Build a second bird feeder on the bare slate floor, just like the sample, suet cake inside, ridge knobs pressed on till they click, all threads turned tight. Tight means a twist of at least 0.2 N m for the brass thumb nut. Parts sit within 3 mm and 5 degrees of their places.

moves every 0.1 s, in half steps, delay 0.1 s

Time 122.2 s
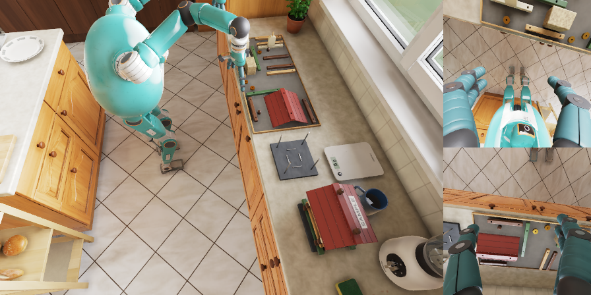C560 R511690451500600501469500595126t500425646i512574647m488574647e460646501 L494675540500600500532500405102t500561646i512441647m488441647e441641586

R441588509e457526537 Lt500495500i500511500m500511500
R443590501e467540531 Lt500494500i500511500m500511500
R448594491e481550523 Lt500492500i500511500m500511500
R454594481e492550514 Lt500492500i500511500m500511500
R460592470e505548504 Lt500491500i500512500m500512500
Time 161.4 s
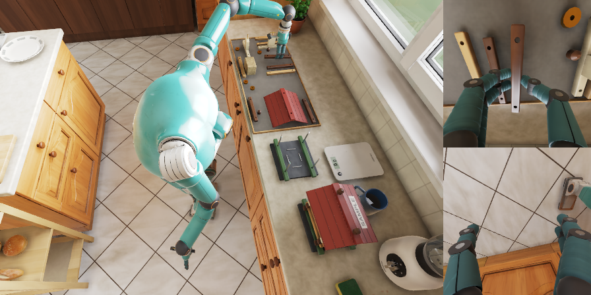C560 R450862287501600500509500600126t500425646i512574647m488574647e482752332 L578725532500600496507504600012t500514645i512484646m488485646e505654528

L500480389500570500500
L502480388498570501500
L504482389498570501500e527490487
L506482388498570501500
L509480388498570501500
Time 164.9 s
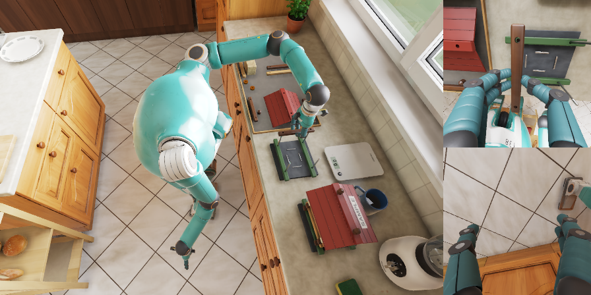C560 R450862287501600500509500600126t500425646i512574647m488574647e482752332 L575705389500600507512507401012t500514645i512484646m488485646e552650456

L498510501
L500506500
L500502500
hold
hold
L500520500
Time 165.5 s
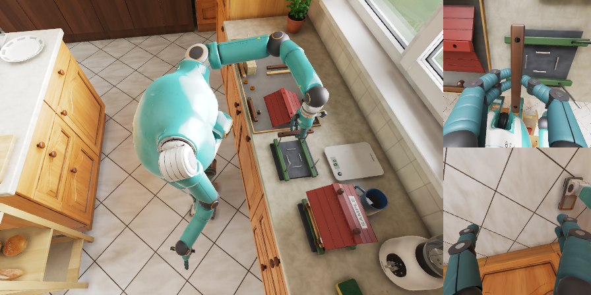C560 R450862287501600500509500600126t500425646i512574647m488574647e482752332 L575707389500600507512507401012t500514645i512484646m488485646e552651456

L500540500501500502500
L500556500
L500560500
L498560501
L500556500
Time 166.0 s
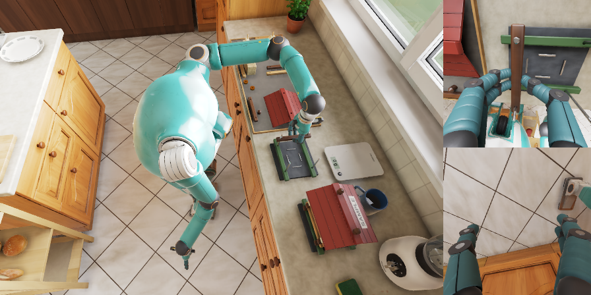C560 R450862287500600500509500600126t500425646i512574647m488574647e482752332 L575717389499600507512507401012t500514645i512484646m488485646e554657456

L500546500500502500500
L500534500
L498518501
hold
hold
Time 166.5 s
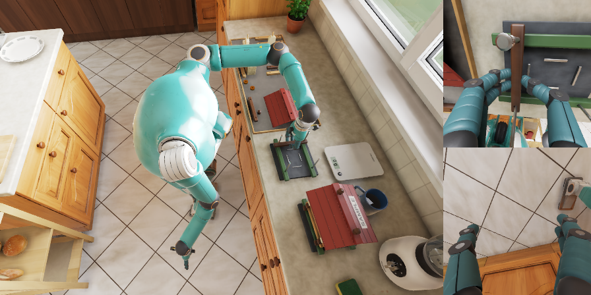C560 R450862287501600500509500600126t500425646i512574647m488574647e482752332 L575728389499600507511507401012t500514645i512484646m488485646e554663456

Lt500483492i500515494m500515493
Lt500494498i500505498m500505498
Lt500501500i500499500m500499500
Lt500502500i500498500m500498500
Lt500503500i500497500m500497500
Lt500504500i500496500m500496500
Lt500507500i500495500m500495500
Li500497500
hold
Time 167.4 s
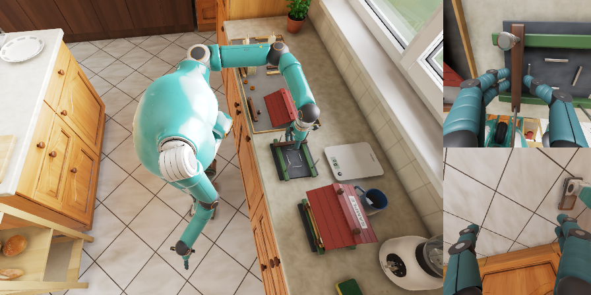C560 R450862287501600500509500600126t500425646i512574647m488574647e482752332 L575728389499600507511507401023t500520645i512479646m488480646e554663456

hold
L500496500
L501476502e498480501
L502454511
L502444543
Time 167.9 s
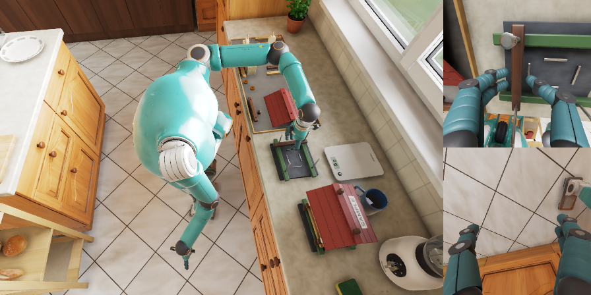C560 R450862287500600500509500600126t500425646i512574647m488574647e482752332 L575726389499600507511507401028t500524645i512478646m488478646e554661456

L502448578
L502460603497498499500
L503470616496498500500
L505478624
L505482624498500501500
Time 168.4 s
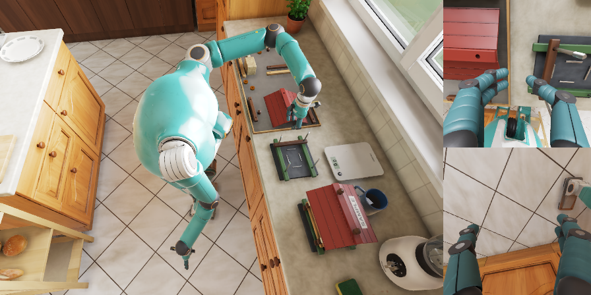C560 R450862287501600500509500600126t500425646i512574647m488574647e482752332 L576714410500600505512505401028t500524645i512478646m488478646e550654477

L507490623497500499500
L510494624497500499500e442492592
L510496624498500501500
L507498623498500501500
L505504624497500499500
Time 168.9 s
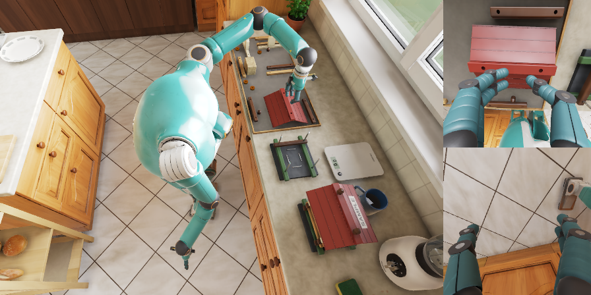C560 R450862287501600500509500600126t500425646i512574647m488574647e482752332 L579711444500600503512503401028t500524645i512478646m488478646e536653504

L504506625497498499500
L499508626497498499500
L498512624497500499500
L498518624497500499500e439494538
L498522624497500499500
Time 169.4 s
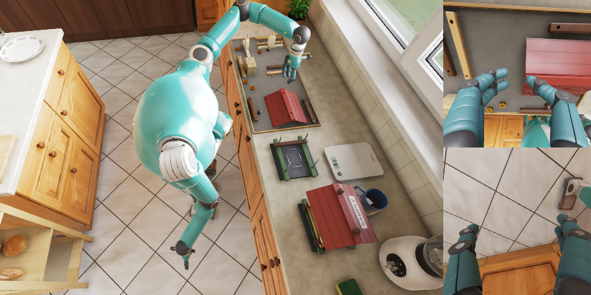C560 R450862287501600500509500600126t500425646i512574647m488574647e482752332 L580713478500600499512499401028t500524645i512478646m488478646e518653520

L500524623497500499500
L502528619
L504528609499498498500
L503526596499498498500
L500520576499500498500
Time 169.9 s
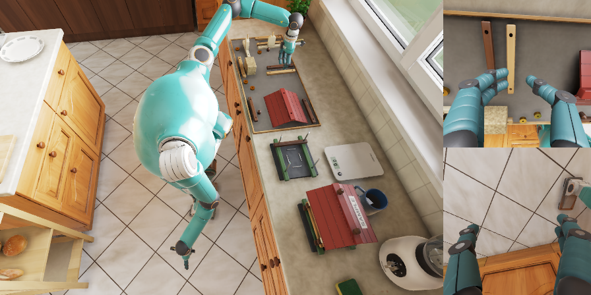C560 R450862287501600500509500600126t500425646i512574647m488574647e482753332 L581720511500600496513496401028t500524645i512478646m488478646e507654527

L501516553
L500508528
L501502509
hold
hold
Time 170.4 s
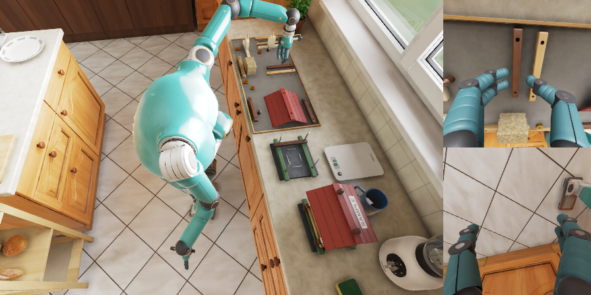C560 R450862287501600500509500600126t500425646i512574647m488574647e482753332 L581723523501600496513496401028t500524645i512478646m488478646e506655527

hold
hold
L500518500
L500536500498500501500
L498542501
L499536503
